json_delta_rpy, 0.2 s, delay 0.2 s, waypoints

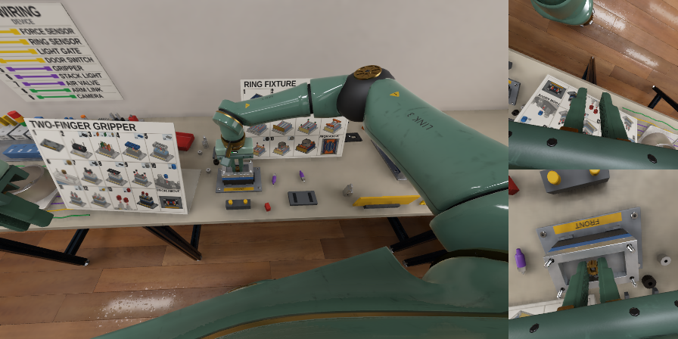R 498 -52 77, 0 0 -100, 18 98 0, 14. L 306 294 294, 0 0 -100, 1 100 0, 19. Base. Camera 127 -18 551, 59 -15 -80, -25 -97 0

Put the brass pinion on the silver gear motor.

{"right": {"position": {"x": -0.5, "y": 0.0, "z": -5.2}, "grip": 0.00}, "left": {"position": {"x": -0.2, "y": 0.1, "z": -0.1}, "rotation": {"roll": -0.1, "pitch": 0.6, "yaw": 0.6}}, "base": {"forward": 0.0, "left": 0.5, "turn_left": 0.0}}
